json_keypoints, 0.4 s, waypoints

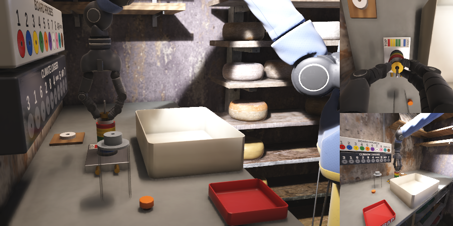R 528 -732 1011, -1 -1 -100, -64 77 0, 20, tips 0 -22 177, 15 20 178, -15 21 178. Base. Camera 1162 -108 1222, -82 -52 -24, -53 85 -1
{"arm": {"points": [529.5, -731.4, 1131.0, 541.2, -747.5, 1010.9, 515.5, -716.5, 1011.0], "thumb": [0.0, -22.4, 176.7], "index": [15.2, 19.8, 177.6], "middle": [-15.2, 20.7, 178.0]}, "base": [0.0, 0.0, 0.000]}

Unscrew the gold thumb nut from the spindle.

{"arm": {"points": [529.5, -729.9, 1130.5, 541.6, -731.5, 1010.5, 516.7, -729.7, 1010.6], "thumb": [0.0, -10.4, 172.7], "index": [15.2, 13.6, 175.6], "middle": [-15.2, 12.4, 175.4]}}
